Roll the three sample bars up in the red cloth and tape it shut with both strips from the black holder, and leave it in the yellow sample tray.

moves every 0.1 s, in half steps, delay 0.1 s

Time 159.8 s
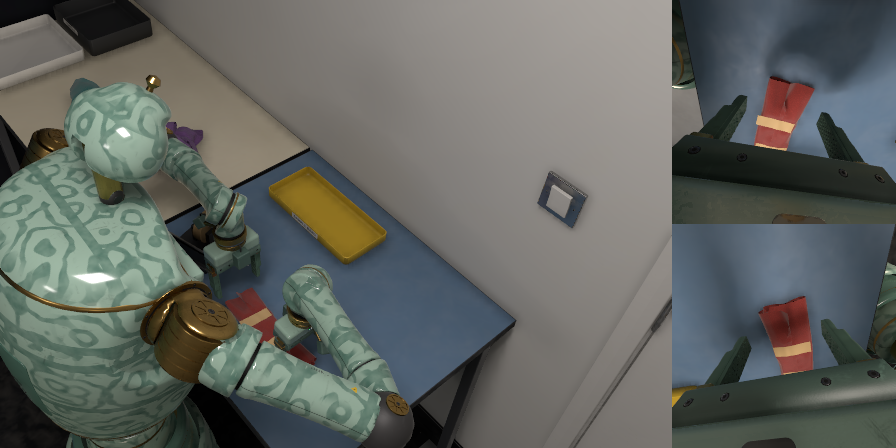C547 R499805447493599508425500434090e534747376 L464805485506599492576501565090e416761546

R497498482 L497500482e507510490 B507505501
R498500487 L498500487 B505504501
R499500489 L499498491 B503503500
L497498495
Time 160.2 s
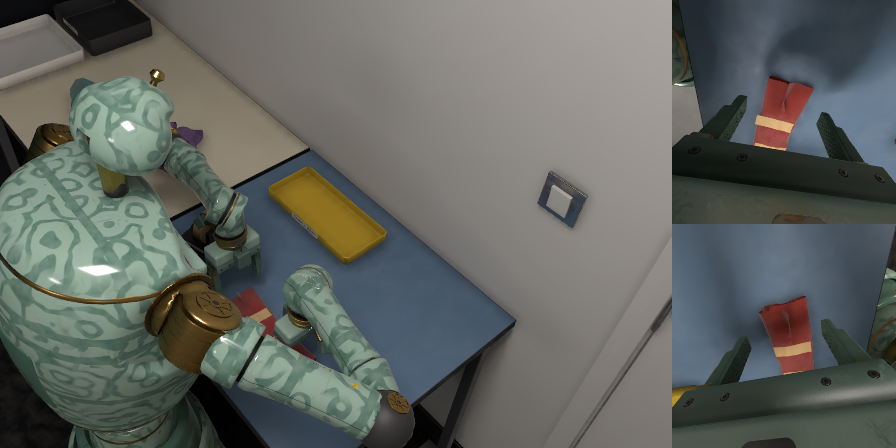C547 R499805447493599508425500433090e534746376 L465805485506599492575501566090e419762547

hold
L501500498
hold
hold
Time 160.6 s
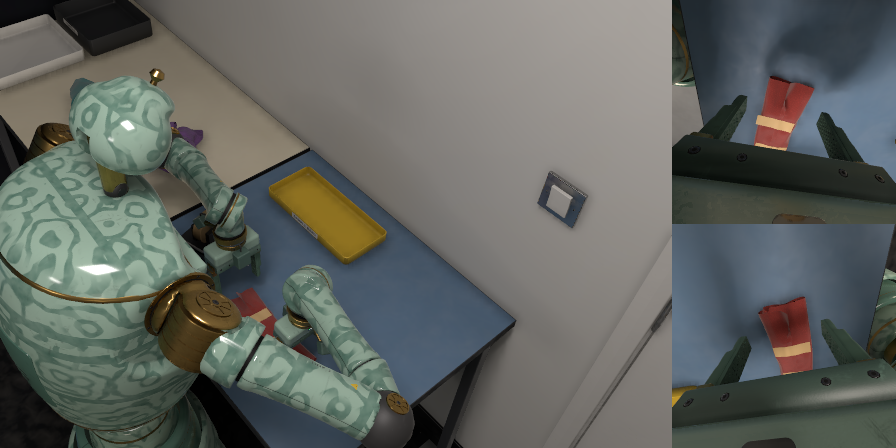C547 R499805447493599508425500433090e534746376 L464805485506599492576500566090e419762548

R498510499 L502510501
R498524499500502500503 L504524499500500500503
R498540499500504500500 L507542498500502500500
R498550499500504500500 L507552498501502498500
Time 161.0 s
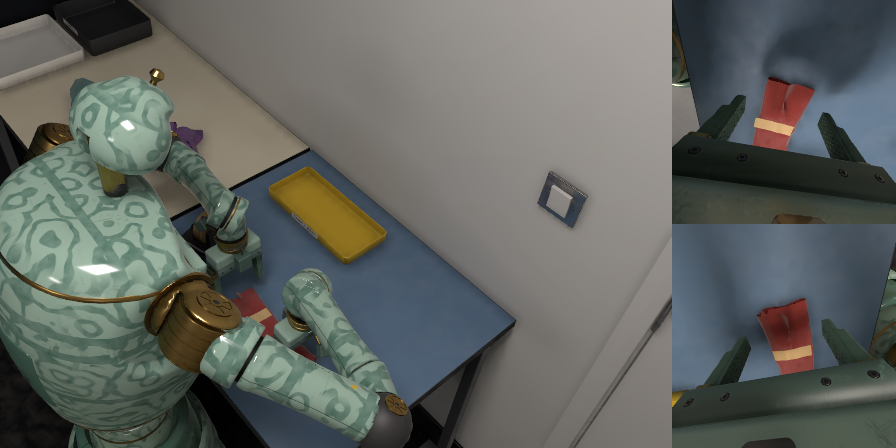C547 R499808447493599508425500434093e533748376 L465808485506599492576501565093e418764547

R498552499 L504550499
R500544500 L502542501
R500534500 L502536501
R500526500 L500528500
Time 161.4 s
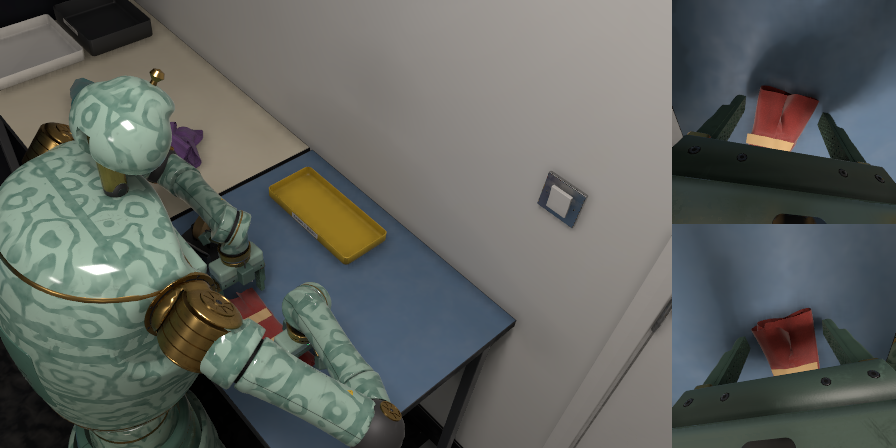C547 R498818447493599508424500435093e531753376 L466819485507599492576500565093e415770543

R498514499 L498514499
hold
L500500500
R500500500500500500460 L500500500500500500460
